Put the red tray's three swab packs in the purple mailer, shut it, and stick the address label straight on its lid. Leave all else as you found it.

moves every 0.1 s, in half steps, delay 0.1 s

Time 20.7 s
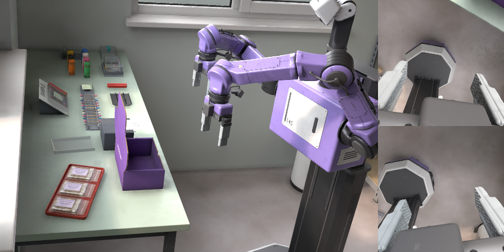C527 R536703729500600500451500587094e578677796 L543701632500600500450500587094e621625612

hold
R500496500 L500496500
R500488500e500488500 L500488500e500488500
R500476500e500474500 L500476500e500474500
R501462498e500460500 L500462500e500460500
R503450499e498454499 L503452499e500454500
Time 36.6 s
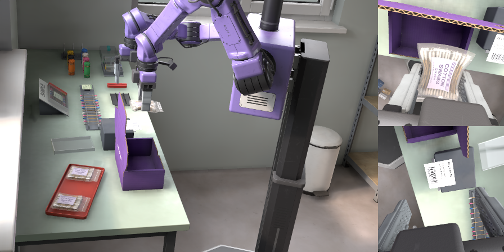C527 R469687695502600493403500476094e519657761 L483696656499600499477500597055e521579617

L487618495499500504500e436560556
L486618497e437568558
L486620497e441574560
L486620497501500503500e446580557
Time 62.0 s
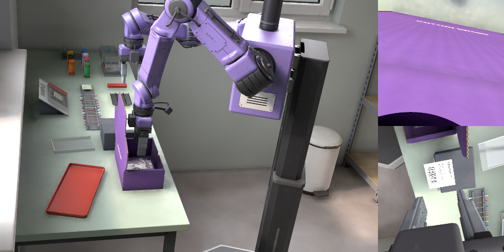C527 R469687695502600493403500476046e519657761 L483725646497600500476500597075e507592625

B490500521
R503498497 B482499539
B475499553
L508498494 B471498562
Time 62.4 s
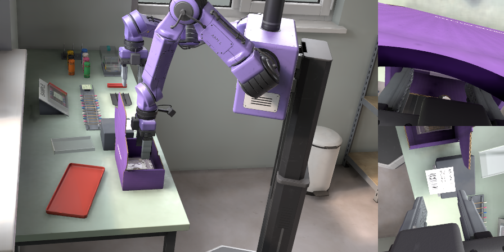C527 R473687685503600493405500469046e517657753 L490726637497600499468500595075e519592615

R504496495 L506498496 B469498566
R500500500500498500500 B470498565
B472498558
B477499548
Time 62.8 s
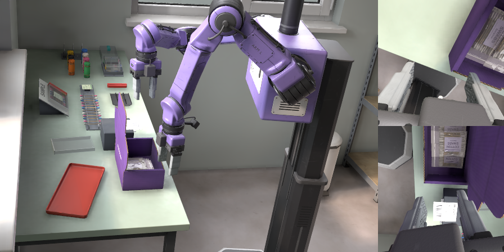C527 R487687660503600494413500450046e516656735 L513725616497600499451499587075e545592601

B484499532
R497500503 L497500503 B492500516
R494502506498502499500 L494502504
hold
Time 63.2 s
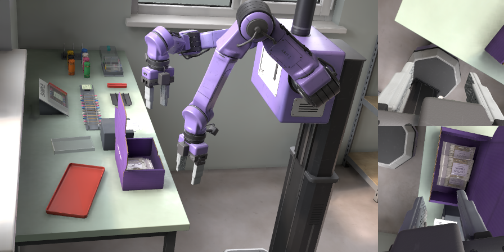C527 R494687650504600495418500443046e517656730 L525725609497600499443499582075e554592598

R497502503
hold
hold
R503498499
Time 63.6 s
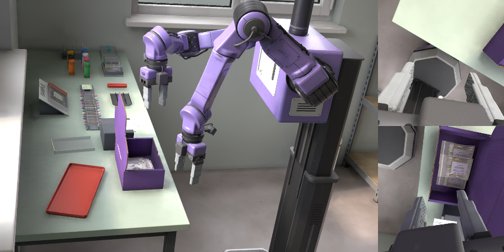C527 R493687651504600494417500444046e517657731 L523725609497600498444500583075e554592598

Le501506473
Le504512446
Le508520424
Le509530414
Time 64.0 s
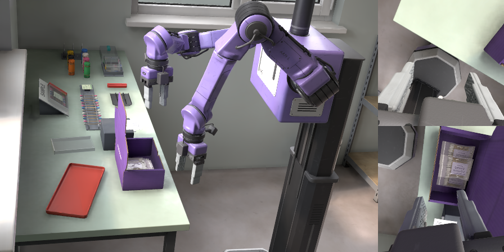C527 R493687651504600494417500444046e517657731 L524725610497600498444500583075e554594590

Le514540405
L500500500e519552399
L499500502e524564396
R499500502 L499500502e527576399
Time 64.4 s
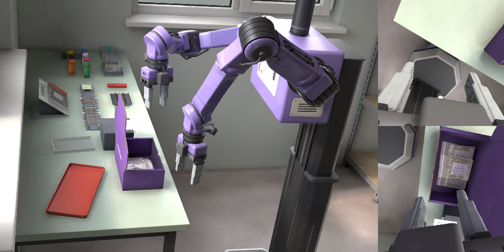C527 R494687651504600494418500443046e517657731 L524725609497600498444500583075e558603572

Le532584405
L500500500e535590415
Le537594426
Le536594441
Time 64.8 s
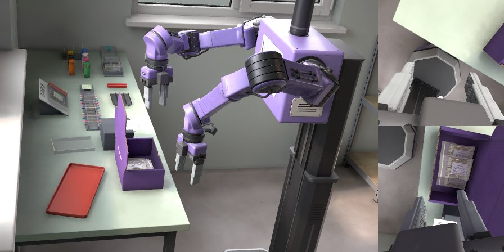C527 R493687651504600494418500443046e517657731 L524725610497600499444500583075e564620556

Le536594451
Le535590461
Re500498500 Le533588472
L499500497e525564483
